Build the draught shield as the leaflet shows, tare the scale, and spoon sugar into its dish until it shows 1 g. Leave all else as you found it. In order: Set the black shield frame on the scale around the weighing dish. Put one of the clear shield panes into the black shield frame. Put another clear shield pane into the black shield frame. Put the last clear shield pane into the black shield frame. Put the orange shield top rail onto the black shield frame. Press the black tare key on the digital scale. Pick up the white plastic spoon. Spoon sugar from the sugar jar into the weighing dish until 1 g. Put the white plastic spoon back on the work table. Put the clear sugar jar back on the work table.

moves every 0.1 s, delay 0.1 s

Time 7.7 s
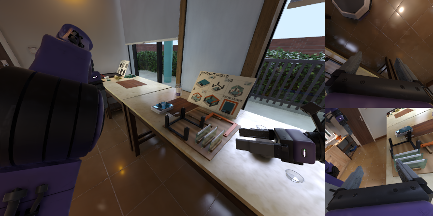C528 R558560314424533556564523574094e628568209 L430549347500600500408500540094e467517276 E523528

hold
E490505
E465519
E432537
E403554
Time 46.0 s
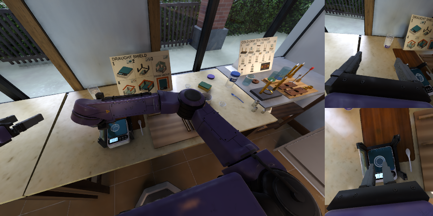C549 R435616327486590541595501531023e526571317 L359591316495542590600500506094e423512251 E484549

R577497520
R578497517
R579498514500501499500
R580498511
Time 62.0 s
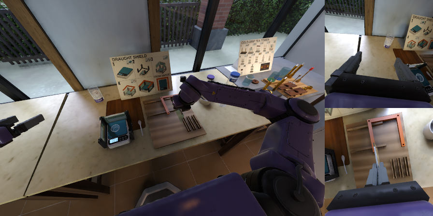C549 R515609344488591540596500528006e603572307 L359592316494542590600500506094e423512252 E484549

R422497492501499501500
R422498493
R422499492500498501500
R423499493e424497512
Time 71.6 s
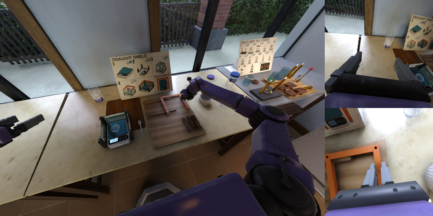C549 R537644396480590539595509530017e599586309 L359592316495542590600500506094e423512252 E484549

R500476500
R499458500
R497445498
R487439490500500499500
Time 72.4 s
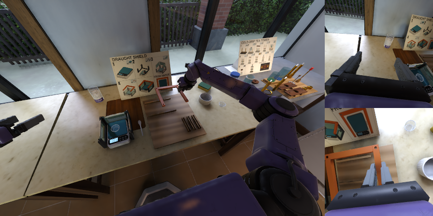C549 R526617389481590539595507530017e598576310 L359592316494542590600500506094e422512252 E484549

R433496454500500498500e473498517
R433496454500500498500e467495519
R433497453500499498500e461496519
R433497453
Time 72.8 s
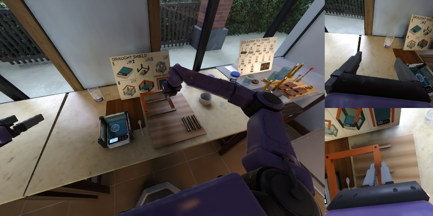C549 R503615373484591539595504530017e589575316 L359592316494542590600500506094e423512251 E484549

R433498454500499499500
R434497454500499499500
R434497454500499498500
R434498454
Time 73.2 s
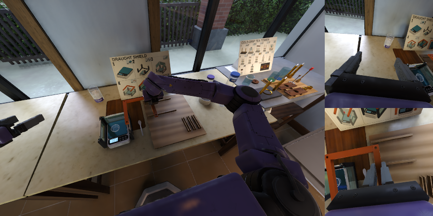C549 R480614358485591539595502530017e573572322 L359592316494542590600500506094e423512252 E484549

R435500454501500499500
R442506459501500499500
R451512465
R464515474
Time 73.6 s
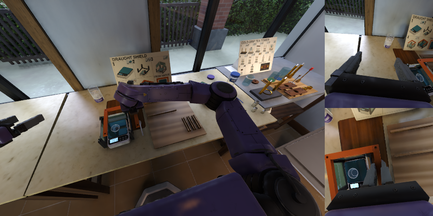C549 R458615343488591540595499530017e551569324 L359592316494542590600500506094e423512252 E484549

R476514483
R487509491
Re494506499
hold
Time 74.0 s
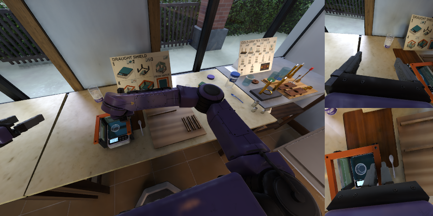C549 R450620337488591540595499531017e540571322 L359592316494542590600500506094e423512252 E484549

hold
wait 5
R500501501
R499502503500500501500
R499502505
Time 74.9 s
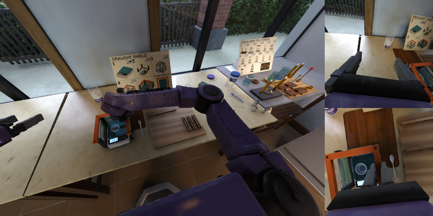C549 R450619337487591540595500531017e540571322 L359591316495542590600500506094e423512251 E484549

R499503506
R499503506500500502500
R498503506
R498503506
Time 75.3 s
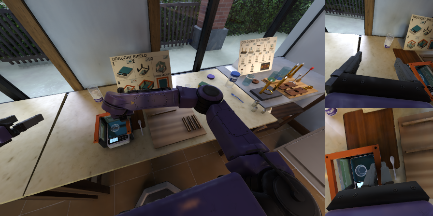C549 R449620339487591540595501531017e540572322 L359591316495542590600500506094e423512251 E484549

R498503506501500501500
R498503505
R498503505
R499504504
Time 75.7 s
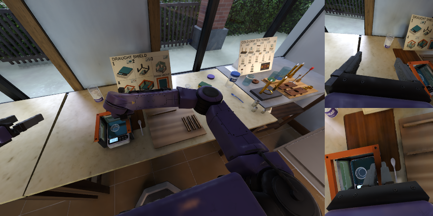C549 R449622341485590541595502531017e540574322 L359591316495542590600500506094e423512251 E484549

R499505502
R500506501
R500507500
R500507500
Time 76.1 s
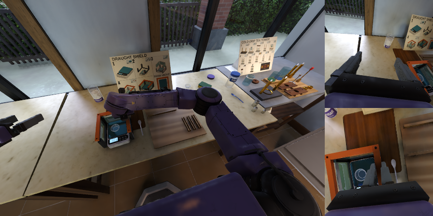C549 R448623342485590541595502531017e540575322 L359591316495542590600500506094e423512251 E484549

R500507499
R500506500
R500504500
hold
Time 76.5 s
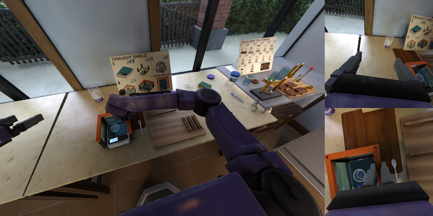C549 R448626342485590541595502531017e540576322 L359591316495542590600500506094e423512251 E484549

hold
R500500500
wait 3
R500500500500500500519
hold
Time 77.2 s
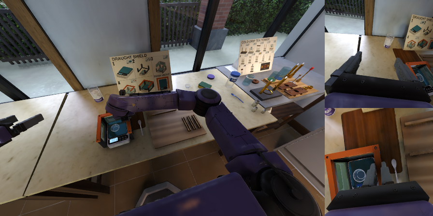C549 R448626342485590541595502531017e540576322 L359591316495542590600500506094e423512251 E484549

hold
hold
hold
R501494497
R503487493500500500492
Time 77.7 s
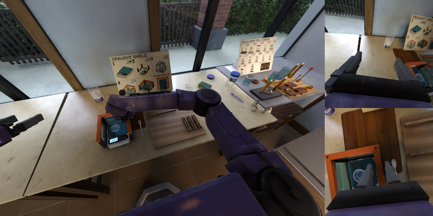C549 R448626342485590541595501531036e540576322 L359591316495542590600500506094e423512251 E484549

R504480483
R504478471502499500482
R503486456503499500500
R502498445505499501490
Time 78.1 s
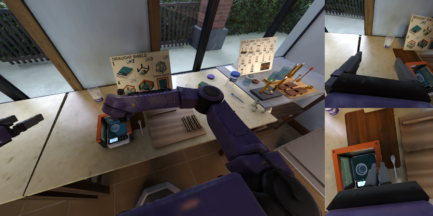C549 R449619335485590542595501531010e541572322 L359591316495542590600500506094e423512251 E484549

R500511446505499501500
R498520456504499500500
R497527477503499500500
R495531496
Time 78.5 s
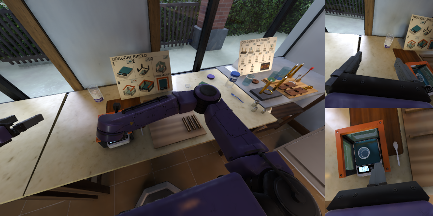C549 R449623318484587547595500533000e537571322 L359591316495542590600500506094e423512252 E484549

R495531508
R495529513
R496524512
R496519510
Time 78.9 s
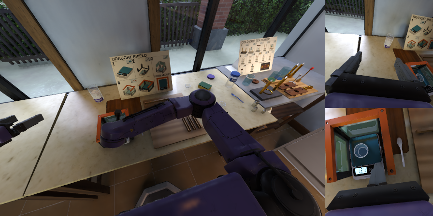C549 R447634320484587547594500533000e535576321 L359591316494542590600500506094e423512251 E484549

R498512506
R499506504
hold
hold
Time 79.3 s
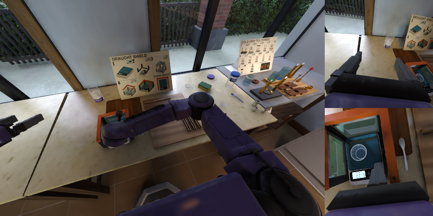C549 R447638322483587547594500533000e535580321 L359591316495542590600500506094e423512251 E484549

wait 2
R500503499
R500505500
R500507500
R500505500
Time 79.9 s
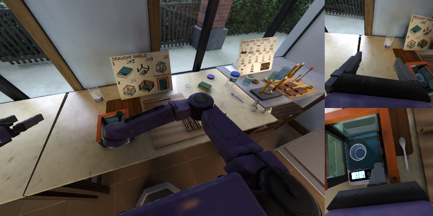C549 R447639322483587547594500533000e535580321 L359591316495542590600500506094e423512251 E484549

R500502499
R500500500
hold
hold
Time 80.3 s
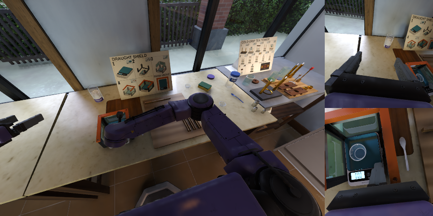C549 R446639322483586548594500533000e535580321 L359591316494542590600500506094e423512251 E484549

hold
hold
hold
R502495496
R503490493
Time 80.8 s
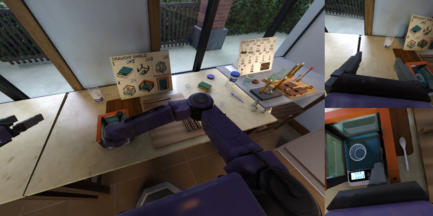C549 R446639322483586547594500533000e535580321 L359591316495542590600500506094e423512251 E484549

R502490493
hold
hold
hold
